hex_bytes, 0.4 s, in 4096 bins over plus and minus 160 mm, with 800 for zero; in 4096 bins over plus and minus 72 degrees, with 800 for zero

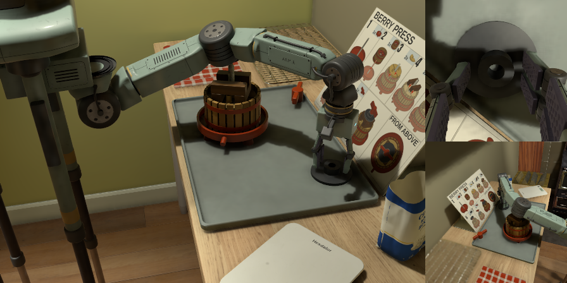R 265 731 984, 0 100 0, -86 0 50, 58. Base. Camera 772, -2 56 83, 100 4 0

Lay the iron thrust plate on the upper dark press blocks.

8037FB85A800800800C3A800800800
